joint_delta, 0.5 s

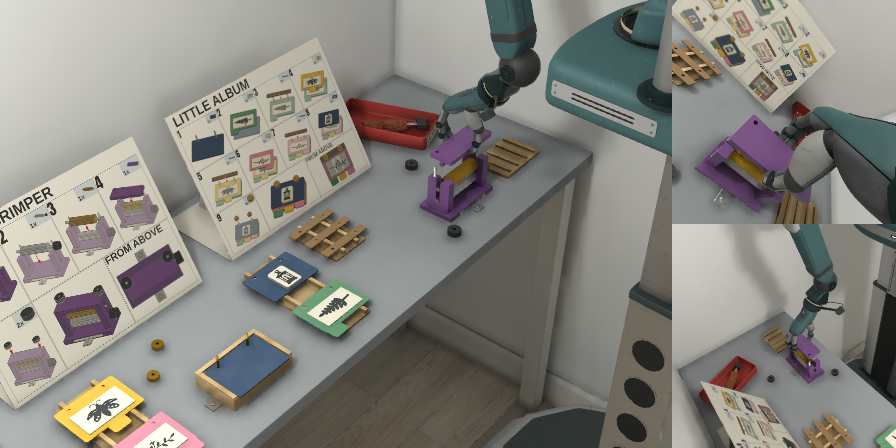R joints 1 70 128 -56 -5, 428 3 141, 0 -6 -100, 100 5 0, 46, tips 15 15 124, 24 77 125, 7 77 125. Torso joints 936. Base. Camera -638 1428 1280, 56 -56 -61, -72 -70 -1

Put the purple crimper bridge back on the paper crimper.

R500539460511504485t502524495i499488498m499488497 B500500500
